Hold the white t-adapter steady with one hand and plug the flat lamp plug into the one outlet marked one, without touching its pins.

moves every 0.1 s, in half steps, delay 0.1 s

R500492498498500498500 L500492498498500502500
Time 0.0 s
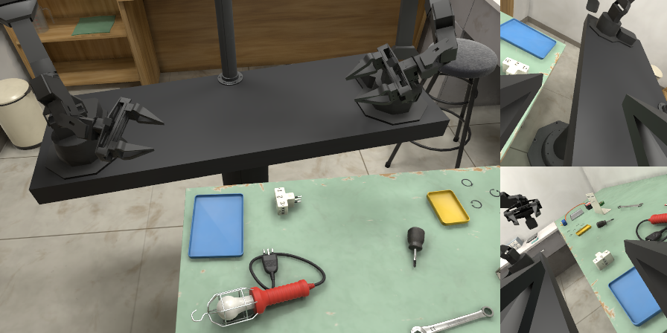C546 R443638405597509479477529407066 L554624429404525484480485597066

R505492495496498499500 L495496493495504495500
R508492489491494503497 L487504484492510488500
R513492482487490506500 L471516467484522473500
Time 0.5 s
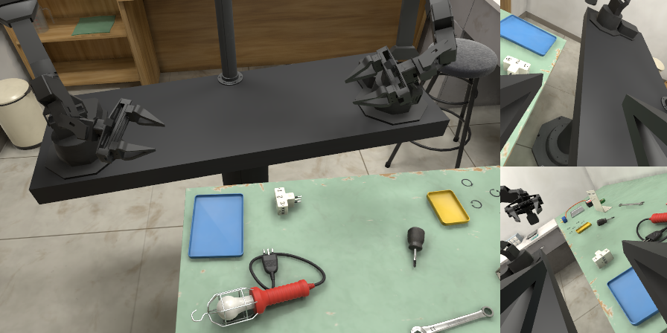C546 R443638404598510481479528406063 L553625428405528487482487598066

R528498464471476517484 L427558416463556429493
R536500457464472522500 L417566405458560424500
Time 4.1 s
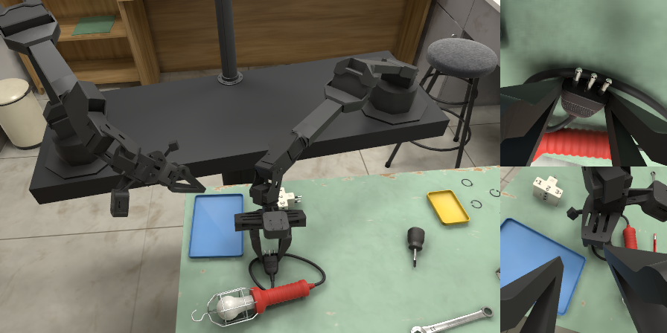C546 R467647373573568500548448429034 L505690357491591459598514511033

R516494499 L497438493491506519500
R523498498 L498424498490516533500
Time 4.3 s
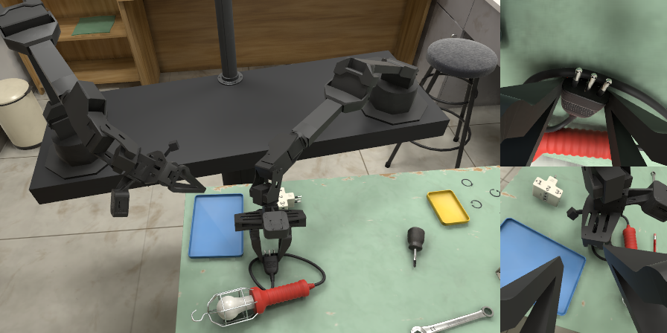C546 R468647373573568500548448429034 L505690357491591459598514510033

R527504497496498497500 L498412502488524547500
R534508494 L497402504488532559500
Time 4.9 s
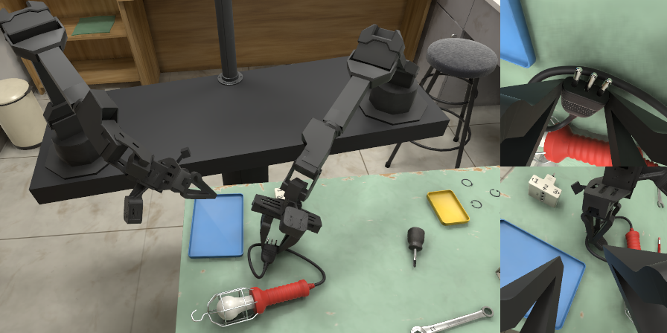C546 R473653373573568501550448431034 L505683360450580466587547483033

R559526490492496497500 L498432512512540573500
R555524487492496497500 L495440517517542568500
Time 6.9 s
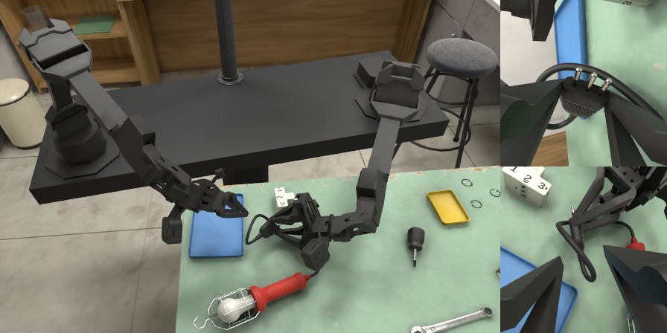C546 R488665371572569502553446435034 L507672368406528519522593471033

R550532494512508502500
R565548499514508502500
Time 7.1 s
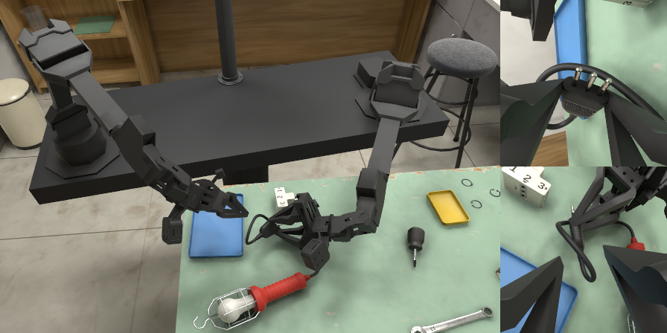C546 R488666371572569502553447434034 L507672368406528519522593471033

R568546504510506502496
R562536503
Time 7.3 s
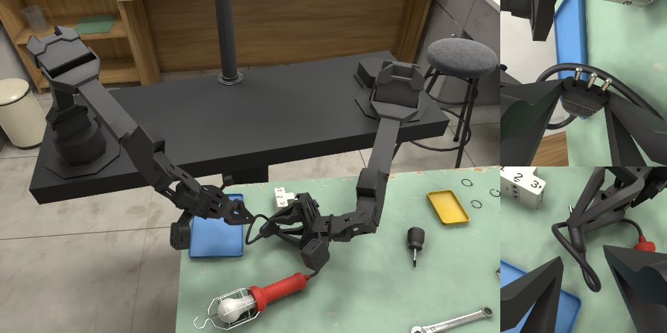C546 R491670370571570503552451430034 L507672368406528519522593471033

R555526499501502496494
R543514495
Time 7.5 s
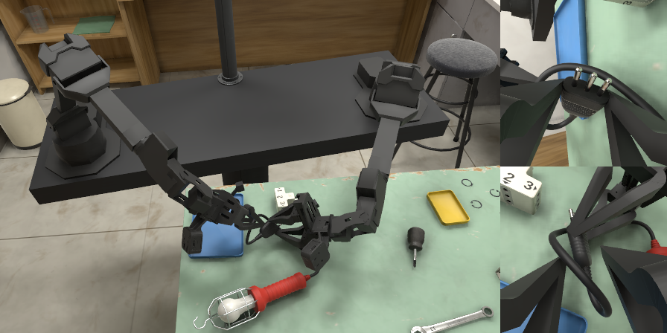C546 R497676372570571505552454428030 L507672368406528519522593471033

R534504494
hold
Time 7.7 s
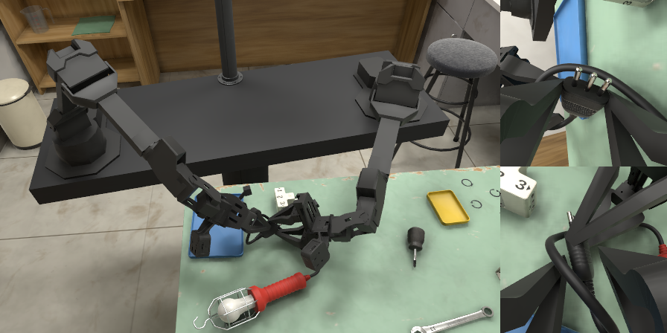C546 R500680372570571505552455427026 L507672368406528519521593471033

hold
hold
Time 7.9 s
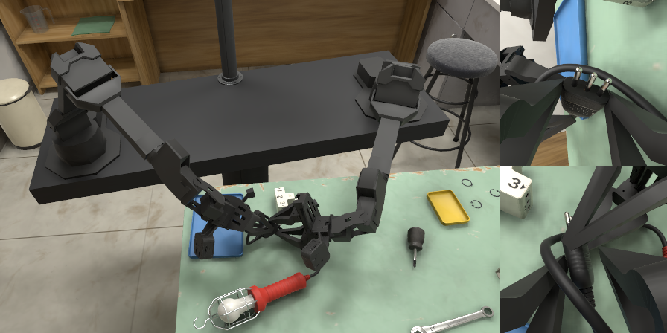C546 R501681371570571505552455427026 L507672368406528519521593471033

R513480496497500495486
hold
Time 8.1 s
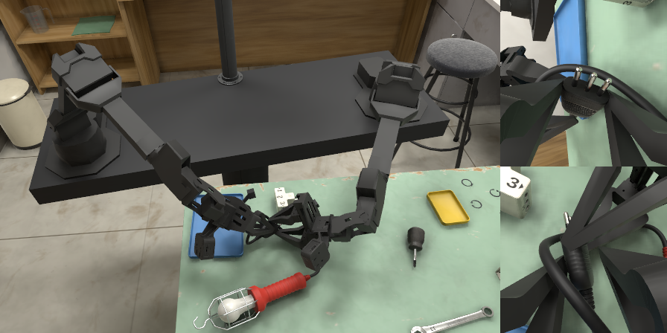C546 R502681371570571505552455427026 L507672368406528519521593471033

hold
R511478496497502495496
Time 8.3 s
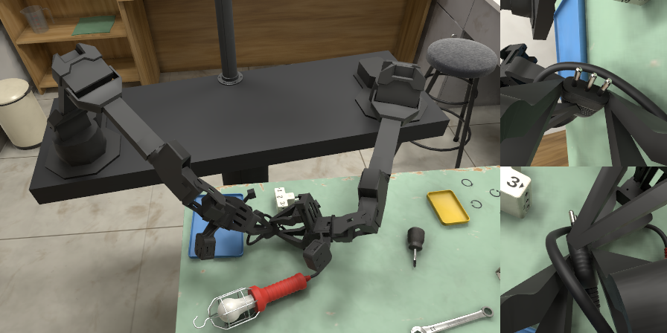C546 R502681372570571505552454428014 L508672368406527519521593472033

hold
hold
hold
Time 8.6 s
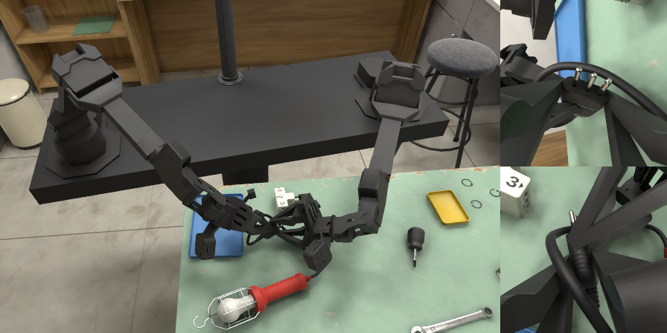C546 R502681371570571505552454428014 L508672368406527519522593472033

R511478496499502496490
hold
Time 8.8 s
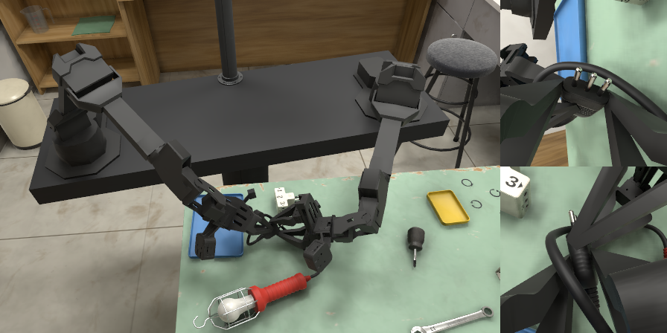C546 R502681371570571505552454428014 L508672368406527519522593472033

hold
hold
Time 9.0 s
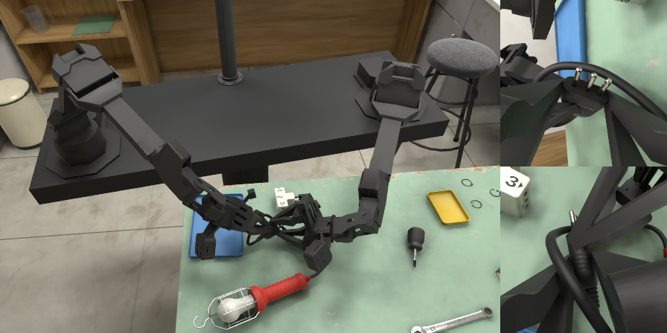C546 R502681371570571505552454428013 L508672368406527519522593472033

hold
hold
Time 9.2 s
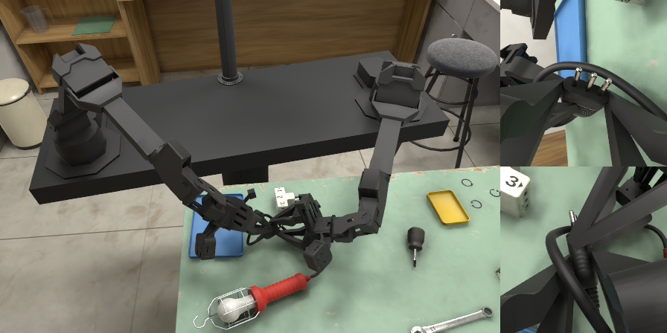C546 R502681371570571505552454428013 L508672368406527519522594472033

R509474495499502496500 L492472499495500503511
R507470495497500495500 L497464495493500505514
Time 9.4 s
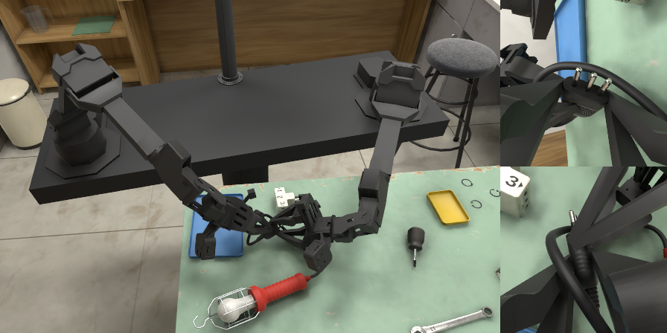C546 R502681371570571505552454428013 L508672368406527519522594472033

R507468493 L501456496
R507468493 L511448494491500505503
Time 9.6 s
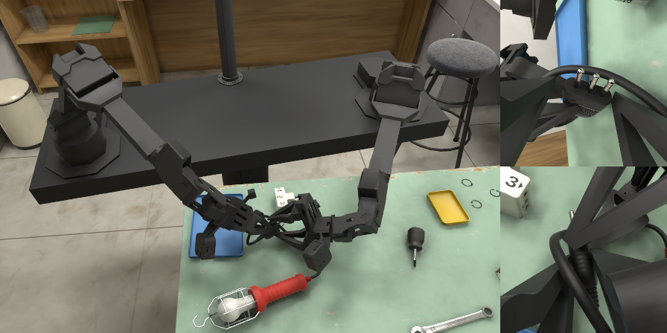C546 R502681371570571505552454428013 L507672368406527519521594472047

L530442491
R507466493497502493500 L551440486485502504500
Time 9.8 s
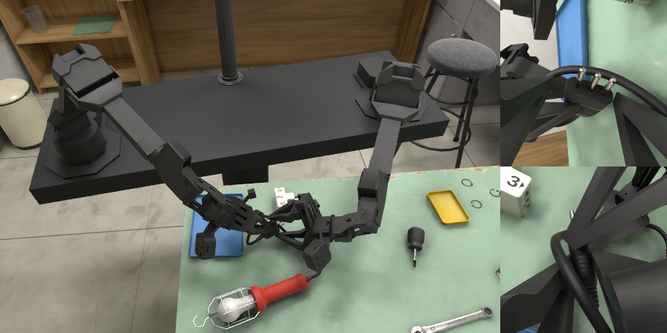C546 R502682372570572505552454428013 L507672368405527519521594472050

R507460495497504493500 L565450485473512502500
R505456497497506493500 L569464489455526500500
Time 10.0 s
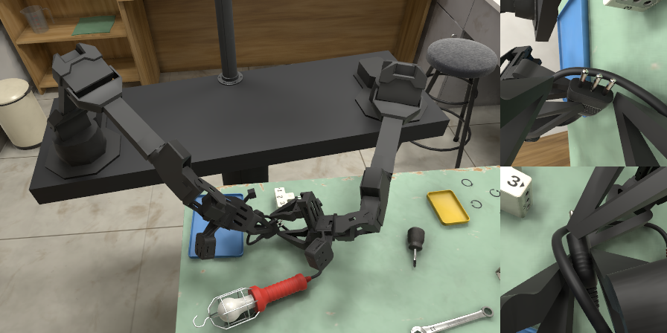C546 R502682372570572505552454428013 L509671368406526520520594471050

R502454498499508494500 L551466501429544502500
R502450500499510494500 L526474517410562503494
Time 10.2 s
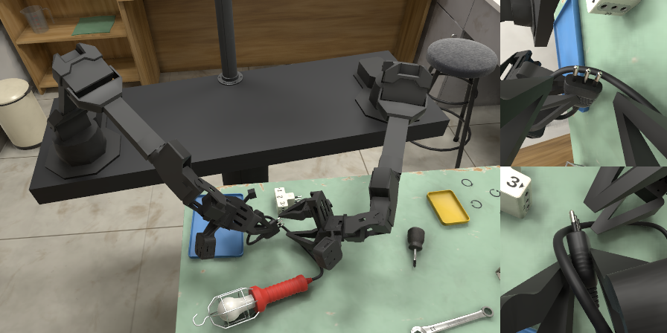C546 R502682372570572505552455427013 L515669368407529522519591462050

R500448502503514496500 L503482529402574504500
R495450505505518497500 L492478535398582503500
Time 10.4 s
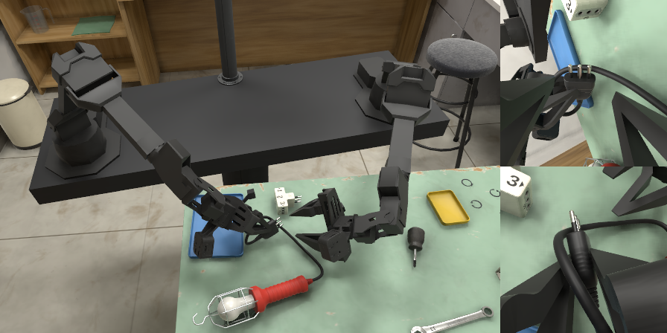C546 R501682372569572504550456425013 L519668368410534528511579439044

R491452507507520497500 L486462536395582506500
R490452509507522497500 L486450536395582508500
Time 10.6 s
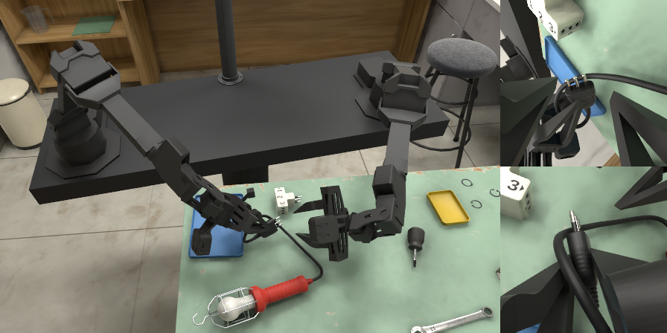C546 R500681372569572503547458422013 L519668370415540535499564423044

R490454509507522497500 L486450534399582509500
R490456509507520497500 L488458534403584508497
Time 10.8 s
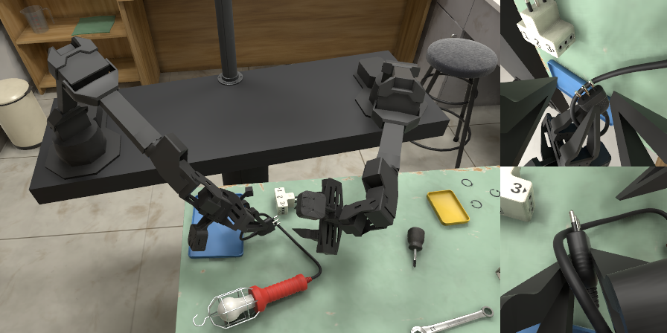C546 R499681373568573502543462418013 L518667373424550541478539411044

R490458509507520497500 L486464534407588508500
R489458506507520497500 L486462534410594507500
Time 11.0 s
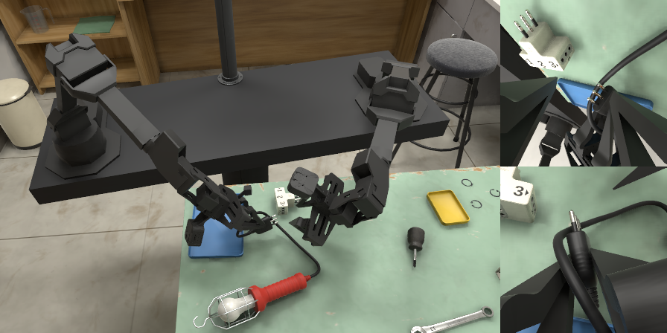C546 R498681374567574500538465414013 L518666376432559543456514411044

R493458505505516495500 L484458534416598506500
R498458502503512494500 L484458532422598505500
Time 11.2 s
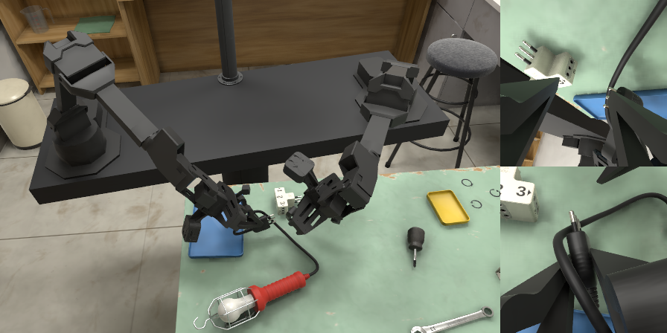C546 R496681375566575498532470410013 L517668380444571544429488430041

R500460502501508494500 L488460524438582504500
R502460502 L493458515453560502500
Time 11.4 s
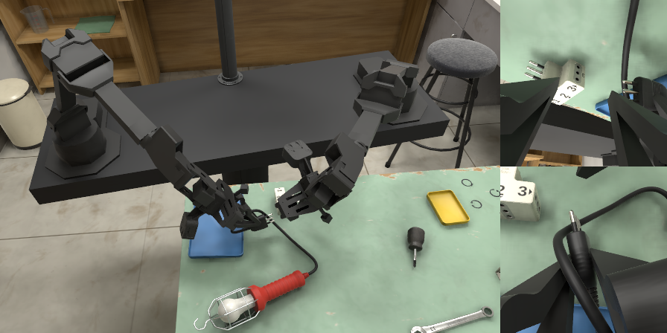C546 R495681376566575498529472408013 L516669383456579543413475457041

R502460502497504493500 L499454506469534503500
hold
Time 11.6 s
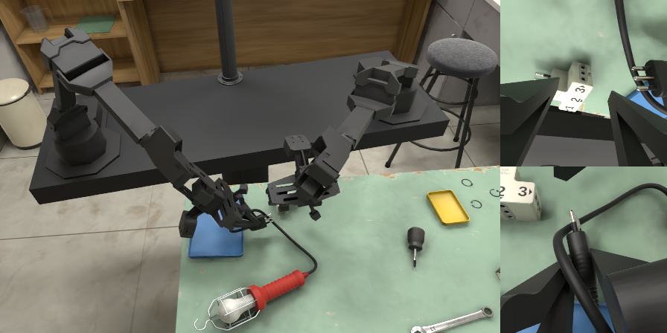C546 R494681376566575498527473408013 L514670385465584541407471480041

L501454496
R509458497
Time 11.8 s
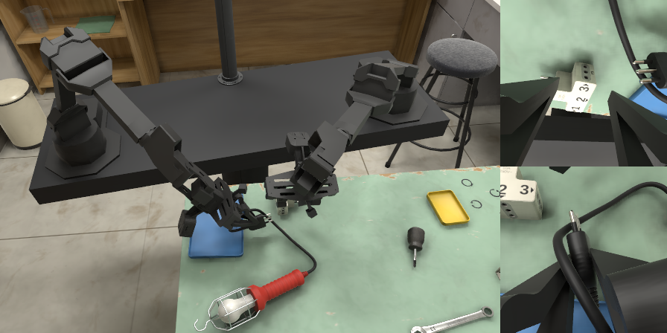C546 R494681376566575497527474407013 L515669385467586539405470487041

hold
L494462497493500505500
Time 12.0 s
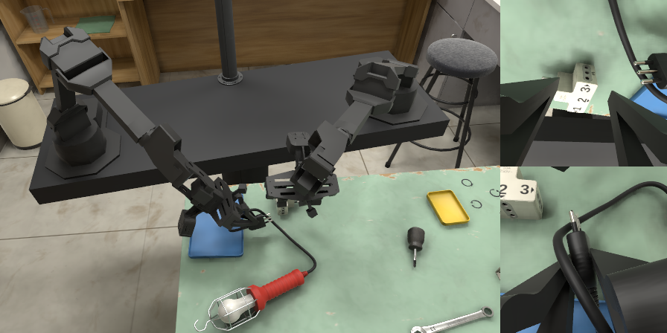C546 R494681376566575497527474407013 L515669385468586539405470487041

L488494510503500507500
L480528523513500508500
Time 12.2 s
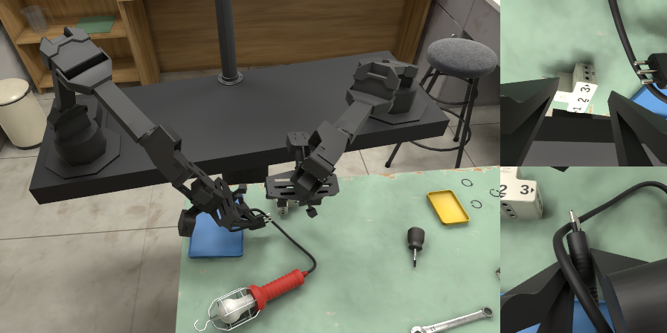C546 R494681376566575497526474407013 L515669385468586539405470488041

L475544530516500511500
L474540532516500511497
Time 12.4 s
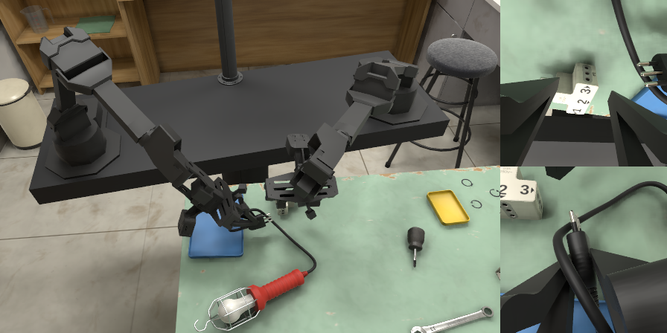C546 R494681376566575497526474407013 L515671386467585541406470487041

L477530529514502511500
L482520521511502508500
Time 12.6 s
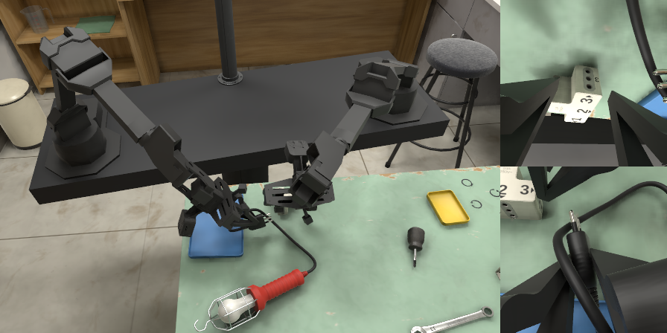C546 R494681376566575497526474407013 L513677389465581547406468485040

L487514514507502507500
L490506509
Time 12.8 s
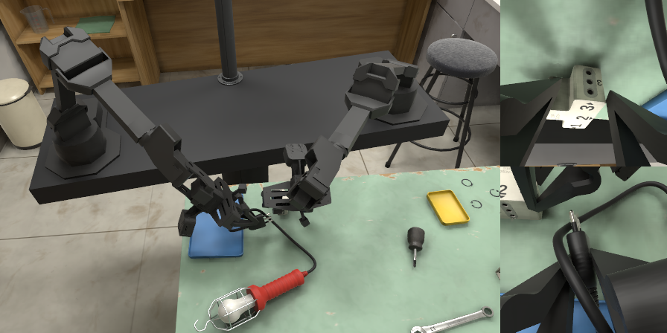C546 R494681376566575497526474407013 L512679391464579549407467484038

hold
L494494501
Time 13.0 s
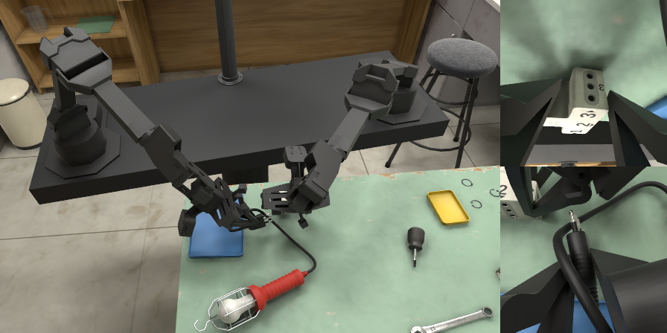C546 R494681376566575497526474407013 L511681392463577551407467484038

L494490499500500502500
L494490499500500502487
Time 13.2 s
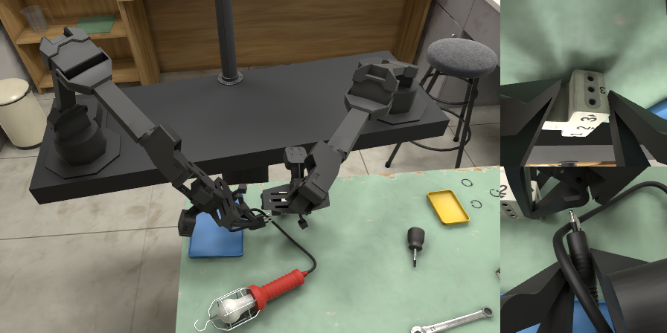C546 R494681376566575497526474407013 L511682392463577552407466483038

L494488499
hold
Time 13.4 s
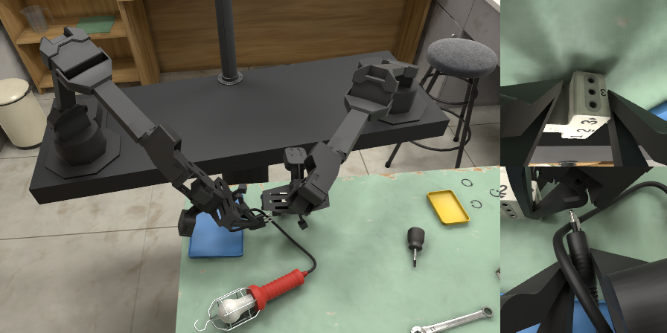C546 R494681376566575497526474407013 L511683392463577552407467483027

L494486499497500504497
hold
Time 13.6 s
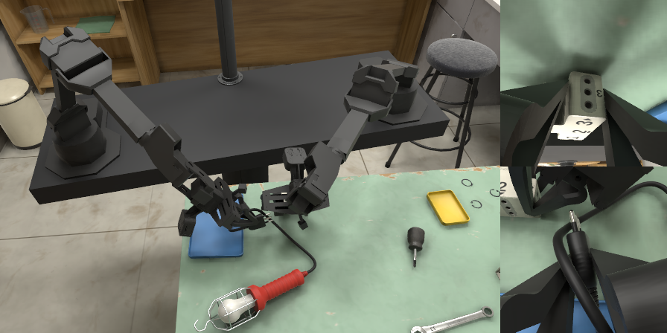C546 R494681376566575497526474407013 L511683392463577552407467483027

hold
L494486499495502503490
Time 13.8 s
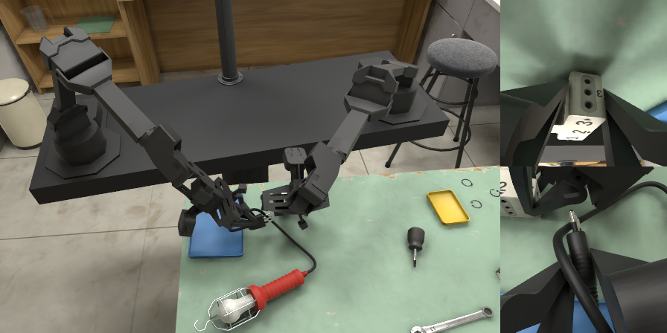C546 R494681376566575497526474407013 L511683392463576553407467482026

L494486499495502503490
L494486499495502503490
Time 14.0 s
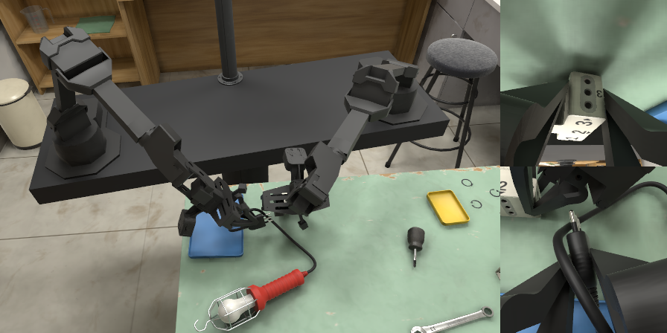C546 R494681376566575497526474407013 L511683392462576553407467482026

hold
hold
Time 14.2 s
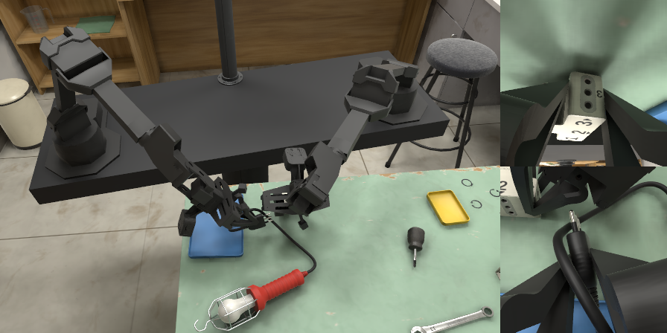C546 R494681376566575497526474407013 L511683392462576553407467482025

hold
R509456497497506495500 L499470494497492504500
R509452497496510497500 L502454486497478504500
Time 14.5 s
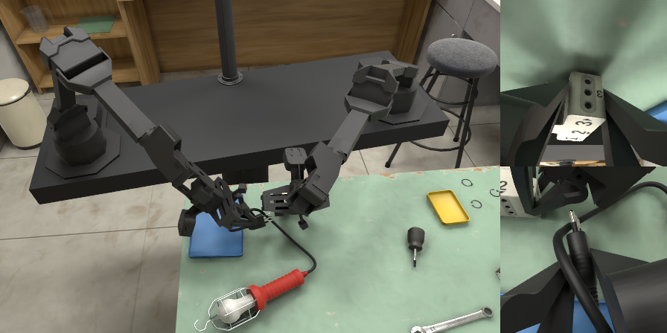C546 R494681376566575497526474407013 L511683392462576553407467482025

R506444499497518504500 L512450480504456503500
R506438499497524508500 L519446473508440503500
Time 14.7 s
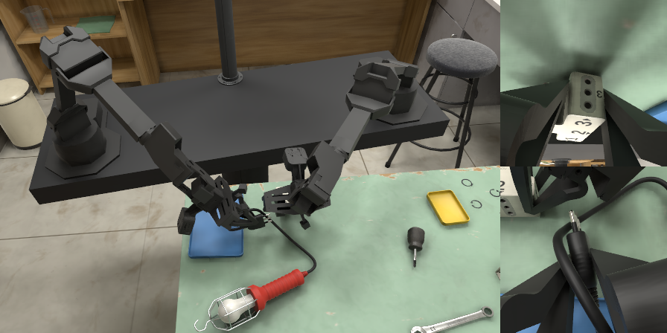C546 R494681376564577496523476406013 L511682392460575552409468475025

R506436501500530512500 L526446466511426504500
R506438503501532516500 L529446462513420506500
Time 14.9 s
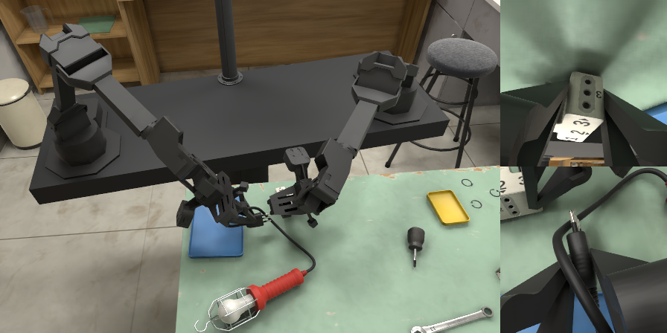C546 R493680377561579494518479404013 L512682391454574549412470463024

R503450509505534519500 L526448458513418506500
R502462511510532522500 L522450457513420508500
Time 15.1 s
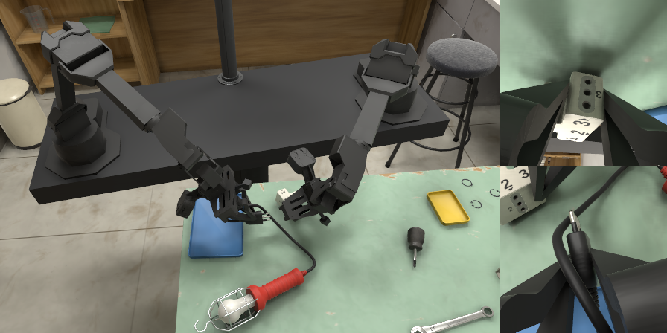C546 R493679378553584490506484401013 L516681388442571539426474438024

R504462513515532521500 L518454456511420508500
R506464513517530519500 L516456456510420510500
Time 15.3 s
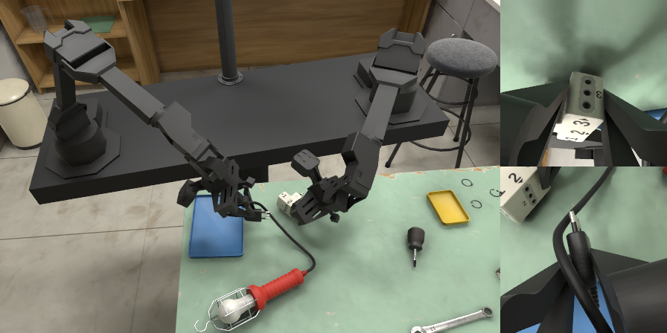C546 R492678380545588489497489401013 L518680385434569529442478422024

R508478514520526516500 L514458454509422510500
R510484512518522513500 L512464453508426512500
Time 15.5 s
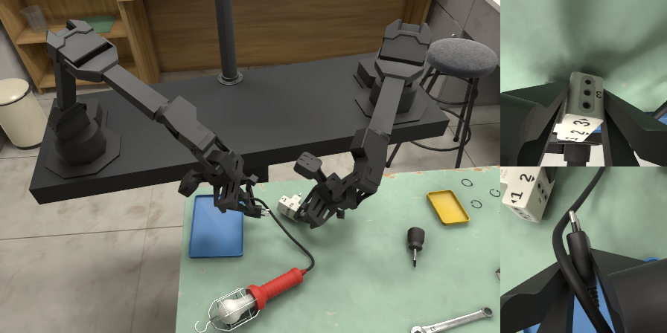C546 R492676381539592490488494401013 L519680382428567517461482410024

R512492510515518509500 L507484459507440509500
R515496509511514506500 L502500464505458507500
